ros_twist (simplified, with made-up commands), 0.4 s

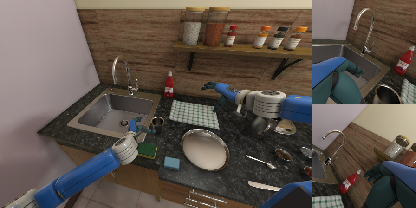R 559 -336 1080, 52 17 -83, 80 23 55, 96, tips 16 -13 123, 22 106 124, 4 107 126. L 566 -29 942, 48 -71 -51, -83 -56 0, 96, tips 15 12 123, 21 -104 125, 4 -106 125. Base. Head -9 38. Camera 138 -15 1420, 77 -12 -62, -15 -99 0

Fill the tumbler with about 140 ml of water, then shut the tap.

right_twist: {linear: {x: 0.001, y: -0.003, z: 0.003}, angular: {x: -0.04, y: 0.00, z: 0.04}}
right_gripper: {position: 0.096}
right_thumb: {thumb_x: 0.000, thumb_y: 0.000, thumb_z: 0.000}
right_index: {index_x: 0.000, index_y: 0.000, index_z: 0.000}
right_middle: {middle_x: 0.000, middle_y: 0.000, middle_z: 0.000}
left_twist: {linear: {x: 0.002, y: -0.014, z: -0.007}, angular: {x: -0.01, y: -0.02, z: -0.03}}
left_gripper: {position: 0.096}
left_thumb: {thumb_x: 0.000, thumb_y: 0.000, thumb_z: 0.000}
left_index: {index_x: 0.000, index_y: 0.000, index_z: 0.000}
left_middle: {middle_x: 0.000, middle_y: 0.000, middle_z: 0.000}
cmd_vel: {linear: {x: 0.000, y: 0.000}, angular: {z: 0.000}}
head: {pan: 0.00, tilt: 0.00}
